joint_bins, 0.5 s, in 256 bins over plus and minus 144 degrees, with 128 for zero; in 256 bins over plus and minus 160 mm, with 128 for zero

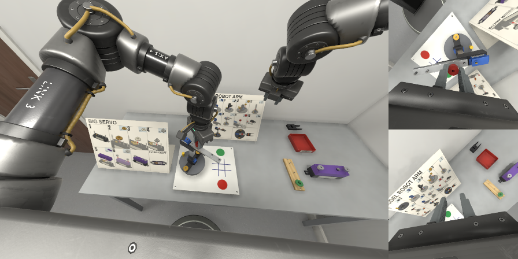R joints 133 21 -130 112 -68 2 23, 578 -264 406, 43 -25 -87, -51 -86 0, 32. L joints 110 0 -109 109 -68 13 143, 433 17 273, 2 3 -100, 82 57 4, 24. Torso joints 834. Base. Head 5 50. Camera 127 7 726, 64 6 -77, 9 -100 0

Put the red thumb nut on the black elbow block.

128 128 128 128 128 128 128 74 127 128 128 128 128 127 128 1 128 128 128 128 128 128
